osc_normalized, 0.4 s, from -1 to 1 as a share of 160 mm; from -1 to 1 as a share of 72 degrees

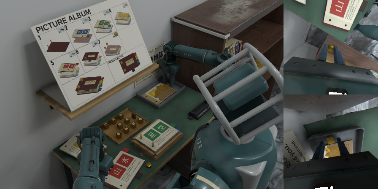R 529 -507 31, -1 0 -100, -99 15 1, 40. L 398 251 106, -1 0 -100, -99 -14 1, 21. Base. Camera -76 708 970, 43 -67 -61, -84 -54 0

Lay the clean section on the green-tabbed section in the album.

[-0.015, 0.051, 0.174, 0.006, -0.006, -0.017, 0.27, 0.000, 0.000, 0.000, 0.000, 0.000, 0.000, 1.00, 0.000, 0.000, 0.000]
